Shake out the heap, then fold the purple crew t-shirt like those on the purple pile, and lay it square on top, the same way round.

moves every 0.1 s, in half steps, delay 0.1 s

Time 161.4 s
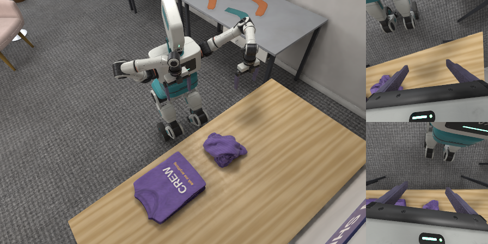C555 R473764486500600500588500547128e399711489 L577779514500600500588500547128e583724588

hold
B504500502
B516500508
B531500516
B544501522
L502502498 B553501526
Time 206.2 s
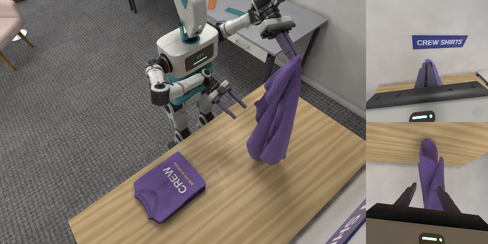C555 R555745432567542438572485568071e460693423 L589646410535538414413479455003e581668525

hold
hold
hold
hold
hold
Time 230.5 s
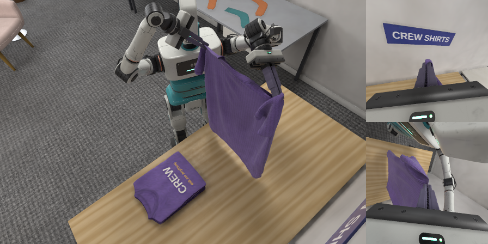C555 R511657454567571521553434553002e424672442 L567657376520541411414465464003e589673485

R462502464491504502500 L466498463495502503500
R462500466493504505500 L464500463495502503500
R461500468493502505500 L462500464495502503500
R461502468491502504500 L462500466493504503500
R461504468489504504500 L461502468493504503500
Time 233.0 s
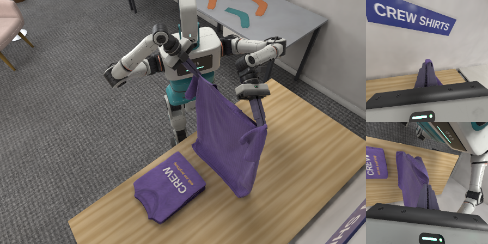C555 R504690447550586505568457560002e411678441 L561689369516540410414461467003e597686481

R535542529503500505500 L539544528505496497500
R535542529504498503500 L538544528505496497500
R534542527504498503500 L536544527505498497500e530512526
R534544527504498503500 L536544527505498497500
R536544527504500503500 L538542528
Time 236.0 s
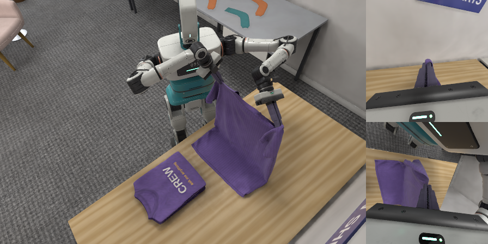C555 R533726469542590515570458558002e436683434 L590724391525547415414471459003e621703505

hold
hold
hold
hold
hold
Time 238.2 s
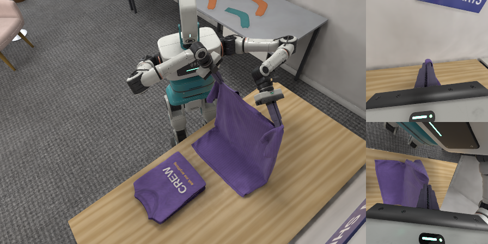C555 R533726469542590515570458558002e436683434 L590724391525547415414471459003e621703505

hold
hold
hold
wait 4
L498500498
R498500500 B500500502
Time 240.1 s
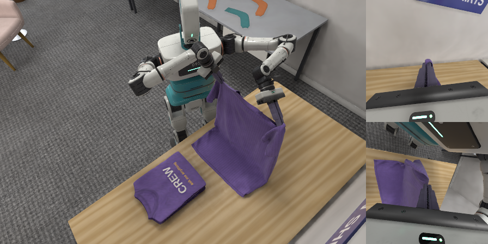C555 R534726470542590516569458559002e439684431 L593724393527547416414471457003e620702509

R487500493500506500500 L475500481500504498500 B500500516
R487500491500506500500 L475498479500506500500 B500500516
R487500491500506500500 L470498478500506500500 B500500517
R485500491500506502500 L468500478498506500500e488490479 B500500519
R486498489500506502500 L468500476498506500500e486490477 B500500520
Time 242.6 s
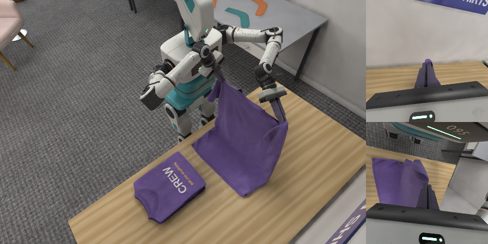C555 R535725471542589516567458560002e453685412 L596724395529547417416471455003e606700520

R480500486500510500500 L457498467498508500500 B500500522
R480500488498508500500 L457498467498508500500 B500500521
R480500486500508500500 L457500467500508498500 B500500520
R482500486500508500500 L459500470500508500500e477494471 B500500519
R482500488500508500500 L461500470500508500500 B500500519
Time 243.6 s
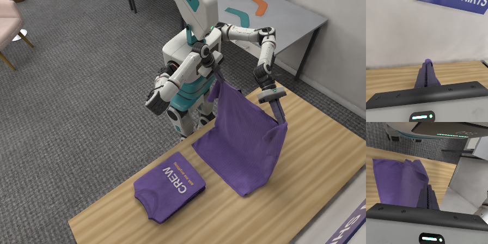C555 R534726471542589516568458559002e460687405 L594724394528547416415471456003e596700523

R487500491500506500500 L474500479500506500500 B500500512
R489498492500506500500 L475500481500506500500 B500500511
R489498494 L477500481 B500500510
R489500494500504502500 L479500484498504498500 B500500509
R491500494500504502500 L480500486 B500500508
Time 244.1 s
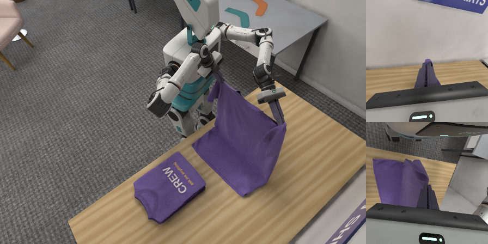C555 R534725470542589516569457559002e461688404 L593724393527547416415471456003e593701522

R493500495500504500500 L484500487500502500500 B500500506
R493500497 L486500489500502500500 B500500504
R493500497500502500500 L486500489500504500500 B500500503
R494500497 L491500492 B500500502
R498500500500502500500 L495500495
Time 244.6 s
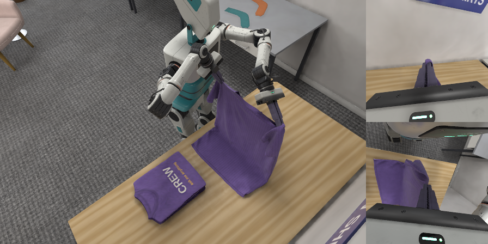C555 R533726470542589515569458558002e461689403 L592724392526547416414472457003e591701522

R498500500 L494500497
L496500497
R498500500 L496500497500502500500
L498500498
hold
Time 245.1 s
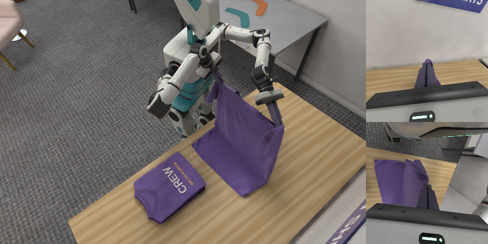C555 R533726470542589515569458558002e460689403 L590724391525547415414471458003e590701521

hold
L500500500
hold
R502502500 L502500500
R507510505 L509508506
R516520513502500500500 L518520512500498498500
R527532519504500501500 L529534520503498496500
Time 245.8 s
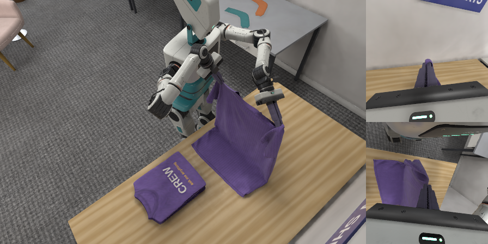C555 R534727470542589515570457558002e461689403 L591726392525547416414472458003e591702521

R534542525504498501500 L538542526505496497500
R538546528504498499500 L540546526505496497500
R538546528506500499500 L540548526505496495500
R538546526 L542546526505496495500
R538546526504500501500e546504505 L539546528505498495500
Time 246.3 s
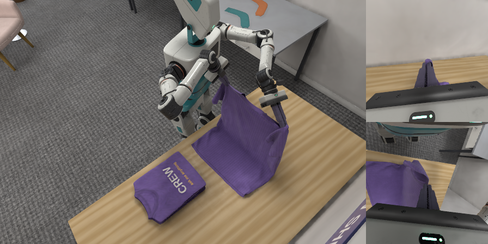C555 R543739477542589519570455556002e472690403 L601737399530549418414477455003e596706527

R538544528506498501500e546506507 L541548528505498497500
R539544528506498499500 L539546528505496497500
R540546526504500499500 L540546526505496495500
R538546526504500499500 L540546526505496495500
R538544528506500499500 L541546528505496495500
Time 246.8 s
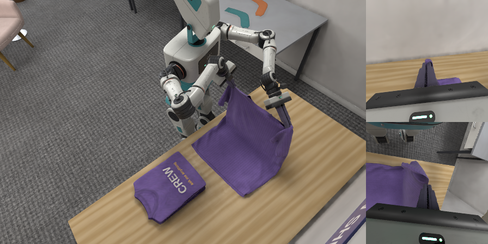C555 R555753485541588524569453555002e488694405 L613752407534552422415483451003e602712534

R538546528506500501500 L539546528505496495500e511510518
R538546526504498501500 L540548526505496497500
R539546528504498499500 L540546526505496497500
R539546528506500499500 L541546528505496495500
R538542526506500501500e540522516 L540544526503498494500
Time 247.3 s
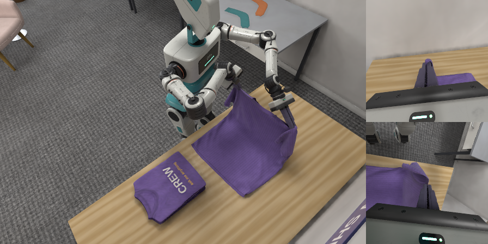C555 R565765493540587528569451553002e501701408 L624764415539554425416488448003e605717539

R531534520e532514514 L533538520503498496500
R522526514502500498500 L524524515503498496500
R509514508 L511512508
R502504502 L504504503
hold
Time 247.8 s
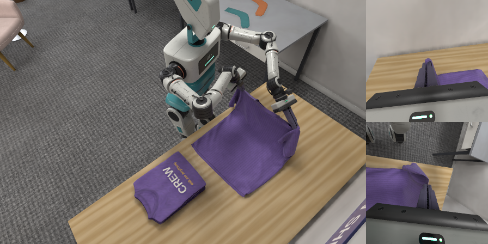C555 R570771496540586530569450552002e506704411 L629770418540555427416491447003e606720542

hold
hold
hold
hold
R500498500
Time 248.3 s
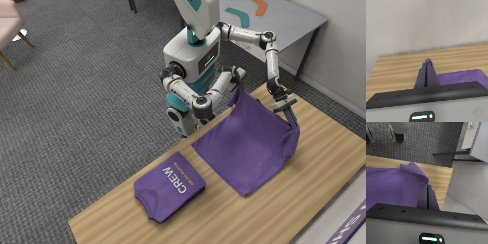C555 R570771496540586530569450553002e506704411 L630770418540555427416491447003e606720542

hold
Re498504500 L500498500e498500498
Re498508502 Le500504498
Re496510501 Le500508500
R500498500e496512501 Le500510500
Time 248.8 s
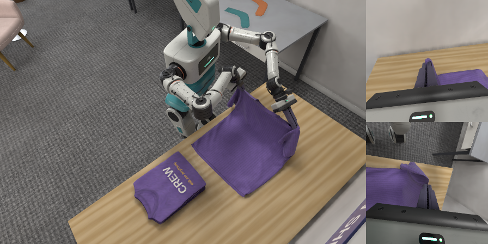C555 R570771496540586530569450553002e505705411 L629770418541555427416491447003e606720542

Re496514501 Le500510500
Re496514501 L500498498e498512500
Re496516501 Le498514500
Re495518503 Le498516500
Re495520503 Le498518500
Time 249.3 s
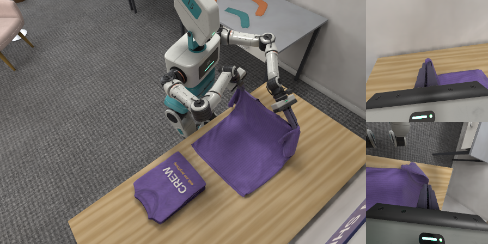C555 R570771496540586530569450553002e504710411 L630770418541555427416491447003e606724542

Re495522503 Le498518502
Re495522503 Le498518500
Re495522503 Le498518500
Re495520505 Le496518499
Re495524505 Le496520499
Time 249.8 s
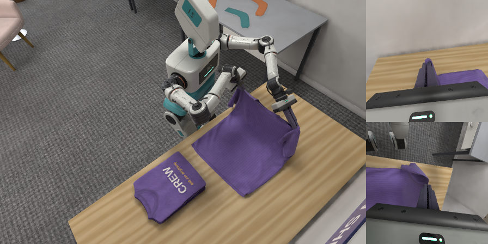C555 R570771496540586530569450553002e503714412 L630770418540555427416491447003e606728543

Re497526506 Le496522499
Re497524506 Le496522499
Re497524506 Le494522499
Re497524507 Le494522499
Re499526508 Le494522497
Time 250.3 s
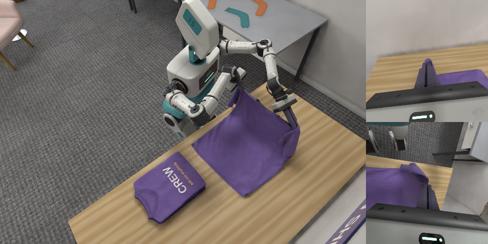C555 R570771496540586530569450552002e501722414 L630770418540555427416491447003e604735543

Re499526508 Le494522497
Re499524508 Le494524497
Re499524508 Le494524497
Re499524508 L500500500e493522497
Re499522508 Le493520497
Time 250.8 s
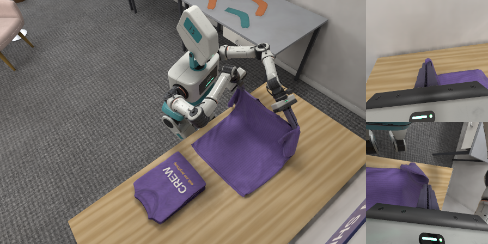C555 R570771496540586530569450553002e501729416 L629770418540555427416491447003e603741542

Re499518508 Le493518497
Re499514506 Le494514497
R500502502e501512504 Le497512495
Re502510502 Le496510497
L500502500
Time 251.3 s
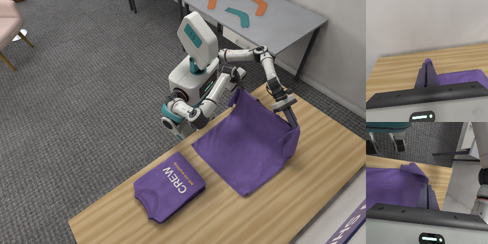C555 R570771496540586530569450552002e500733417 L629770418540555427416491447003e602745542

hold
hold
hold
hold
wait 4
R507510505 L509510504500498500500
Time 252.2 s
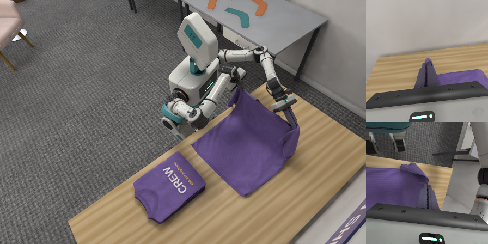C555 R570771496540586530569450553002e500733417 L629770418540555427416491447003e602745542

R516520511502500500500 L518520512502498498500
R525532519 L527532517505498497500
R532538524504500501500 L534540523505496497500
R536542527 L538544526505496497500
R536542527502500500500 L538544526505498497500
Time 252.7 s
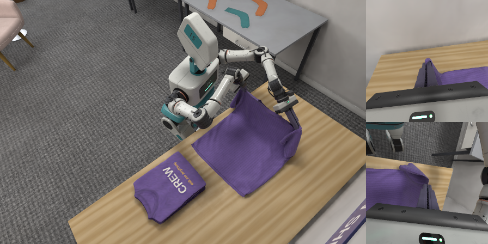C555 R577780501540586532569449552002e507736420 L637779423543557430417494444003e604749545

R536542525502500500500 L538542526505496495500
R536542525 L538542524505496495500
R536540525504498499500 L540542524505496497500
R536540525 L540542526505496497500
R536542525 L538542526505496495500
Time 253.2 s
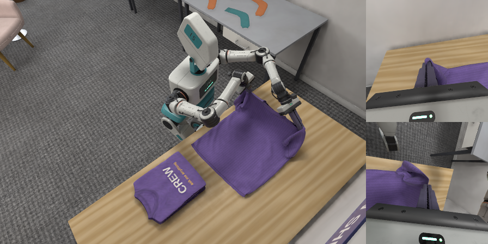C555 R586790507539586534568448551002e515741424 L646789430547558433419499442003e607753549

R536542527502500500500 L538542526505498495500
R536540525 L540542526505498497500
R538540526504500501500 L542540526505496497500
R536540525 L540540526507496495500
R536540525502500498500 L540540524505496495500
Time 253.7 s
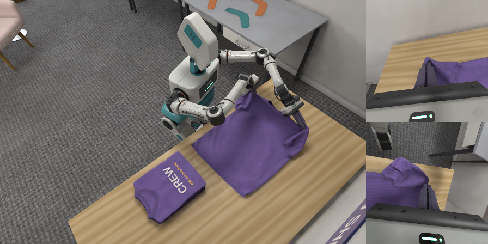C555 R596801514538585535569448551002e524747430 L657801437551560438420505440003e609758553

R536540525502500498500 L540540526504498499500
R538540526504500499500 L540542526504498499500
R538540526504500501500 L540540524504498499500
R536538523 L540540524504498501500
R536538525502500500500 L540538526504498501500
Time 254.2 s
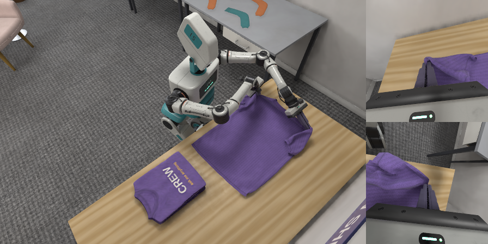C555 R607813522538585537569447550002e532756440 L669813444552562442421508439003e610764555

R538538526504500499500 L540540526504498499500
R540538526 L542538526504498501500
R538536526502498500500 L540536526506498501500
R530528522502500500500 L533528520506500501500
R521520516 L522520514504500503500
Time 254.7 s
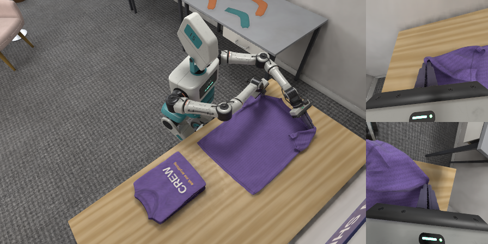C555 R617823528537584539569446549002e538764450 L679823451552566445422510439003e611769555

R513510509 L513510509
L506502503
hold
hold
hold
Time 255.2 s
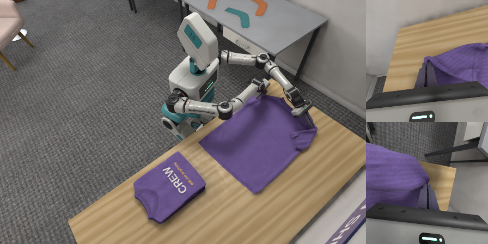C555 R619824529538584539569446549002e538765451 L680824452551566445422510438003e611770555

hold
hold
hold
hold
R500498502500498500526
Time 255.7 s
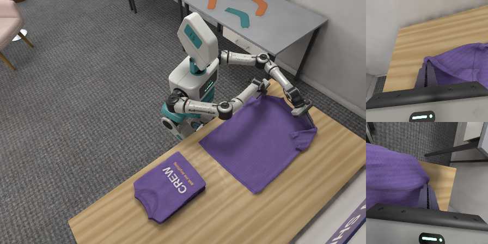C555 R619824529538584539569446549002e538765451 L680824452551566445422510438003e611770555

R500496502
R500494502
R500494500
hold
R500494498 L502502500502500500500
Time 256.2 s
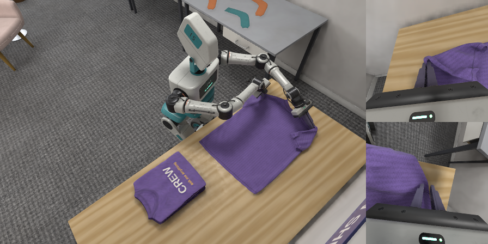C555 R619823529538584540568446549028e538764451 L680824452551566445422510438003e610770555

R500478498 L500502500
R500460498500502500503
R497440495500504502500
R496428489501508504500
R491440474500518508500
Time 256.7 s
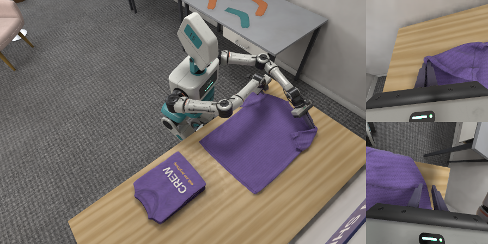C555 R618811528538584539570447547031e537758451 L680824452551567446422510439003e610770555

R484458458500528512503e483454484
R474470442499530514500 Le498492500
R469474429499530514500
R465478418499532514500 L500498498
R464484414501532515503
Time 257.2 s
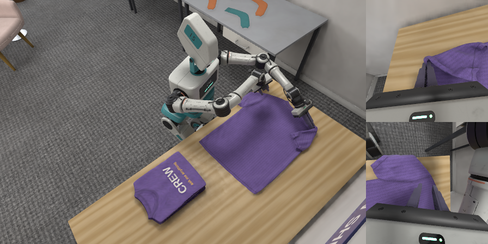C555 R612802514537588529585455528034e533749445 L680824452551567446422510439003e610769554

R464488412501530515500
R464492414499530514500
R468494421500532512500
R475498428500532508503
R479500431503534507500
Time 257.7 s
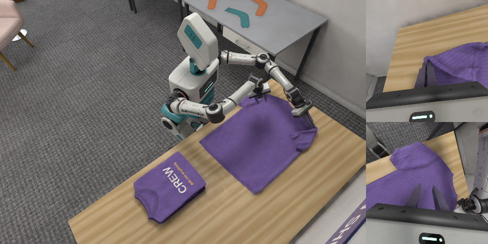C555 R602800489534592518594466497040e521743430 L680824452551567446422510439003e610769554

R480500433503534505500
R480500433502534502500
R480502433502534502500
R482500433504534503500
R482500433504532503504e466488477
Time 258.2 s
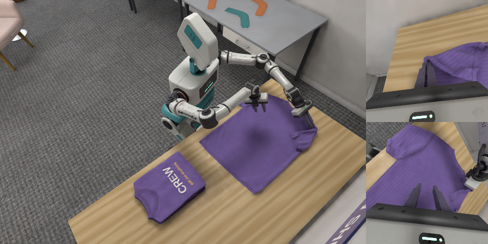C555 R598800473536593511590468469040e513741422 L680824452551567446422510439003e610769554

R482500435504532503500
R484500436502534502505
R484500436502534502500
R484500436504534503500
R484502436504534503500
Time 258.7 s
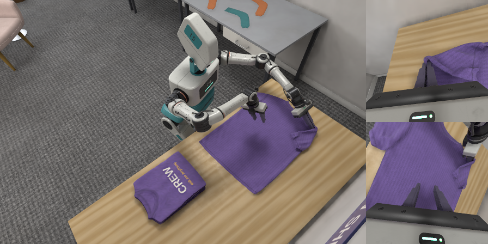C555 R593800455536593502576472441045e504739416 L680824452551567446422510439003e610769554

R484500436504534503500
R483500438502534502500
R485500438502534502504
R485500438504534503500
R484500436504534503505
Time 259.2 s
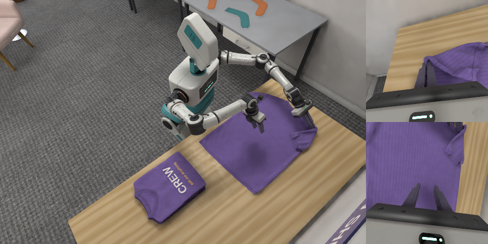C555 R588800436533594493551476418049e497739412 L680824452551567446422510439003e610769554

R483500438504534503500e484492497
R485500440502534502500e486494497
R485500440502534500500e485500493
R485502440502532498500e481502490
R487502439503532494500
